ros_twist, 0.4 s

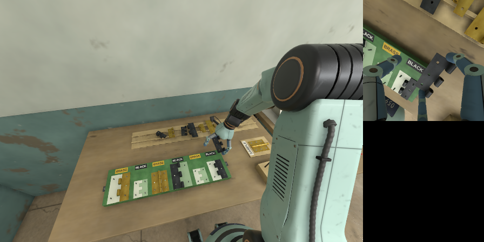R 415 -71 934, 2 26 -96, -1 -96 -26, 106, tips 0 -59 148, 55 27 147, -56 28 147. Base. Head -12 46. Camera 51 194 1538, 68 -14 -72, -20 -98 0

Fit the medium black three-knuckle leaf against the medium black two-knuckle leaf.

twist: {linear: {x: -0.217, y: 0.122, z: -0.009}, angular: {x: -0.05, y: 0.00, z: -0.01}}
gripper: {position: 0.091}
thumb: {thumb_x: 0.000, thumb_y: 0.000, thumb_z: 0.000}
index: {index_x: 0.000, index_y: 0.000, index_z: 0.000}
middle: {middle_x: 0.000, middle_y: 0.000, middle_z: 0.000}
cmd_vel: {linear: {x: 0.000, y: 0.000}, angular: {z: 0.000}}
head: {pan: 0.00, tilt: 0.00}
